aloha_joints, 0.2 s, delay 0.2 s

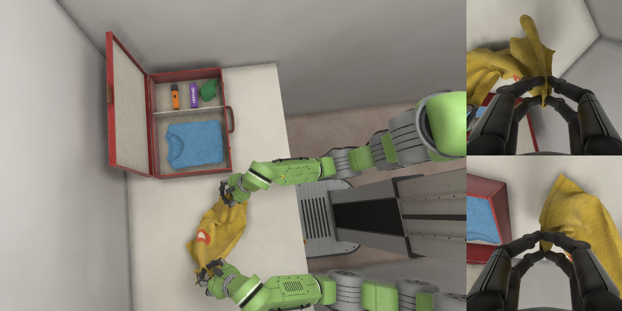R joints -3 -8 24 101 149 112 44, 533 -150 163, 41 11 -90, -24 97 1, 0, tips 19 -9 145, 18 4 143, -18 7 144, -18 -7 145. L joints -11 0 52 73 139 119 6, 614 93 280, 46 -8 -88, 74 59 33, 0, tips 19 9 145, 18 -6 143, -18 -8 144, -18 7 144. Torso joints 834. Base. Camera 515 -77 1257, -2 -19 -98, -99 12 -1
[-0.199, -0.006, 0.903, 1.279, 2.423, 2.081, 0.096, 0.00, 0.019, 0.009, 0.145, 0.018, -0.006, 0.143, -0.018, -0.008, 0.144, -0.018, 0.007, 0.144, -0.055, -0.135, 0.414, 1.757, 2.596, 1.951, 0.769, 0.00, 0.019, -0.009, 0.145, 0.018, 0.004, 0.143, -0.018, 0.007, 0.144, -0.018, -0.007, 0.145, 0.834, 0.000, 0.000, 0.000]

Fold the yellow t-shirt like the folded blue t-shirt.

[-0.199, -0.007, 0.902, 1.279, 2.424, 2.080, 0.096, 0.00, 0.018, -0.009, 0.135, 0.018, 0.018, 0.129, -0.018, 0.017, 0.130, -0.018, -0.019, 0.130, -0.055, -0.135, 0.411, 1.755, 2.599, 1.944, 0.772, 0.00, 0.019, -0.003, 0.142, 0.018, -0.001, 0.141, -0.018, -0.002, 0.140, -0.018, 0.002, 0.141, 0.834, 0.000, 0.000, 0.000]
